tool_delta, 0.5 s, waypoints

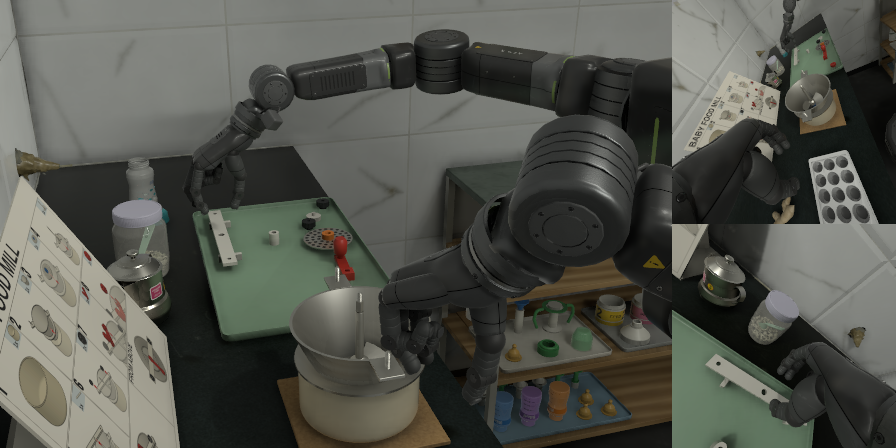R -210 509 1224, 0 100 0, -96 0 -26, 37, tips 15 21 124, 24 73 125, 6 73 125, -10 41 66, -21 39 60. L 86 364 517, 0 100 1, 65 1 -76, 44, tips 15 -18 124, 24 -77 125, 7 -76 126, -10 -40 66, -22 -39 60. Base. Camera 589, 0 41 91, 100 1 0

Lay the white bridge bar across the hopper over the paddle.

R503500555500500500499t500500500i500500500m500500500r500500500l500500500 L500500500500500500499t500500500i500501500m500500500r500500500l500500500 B500500500
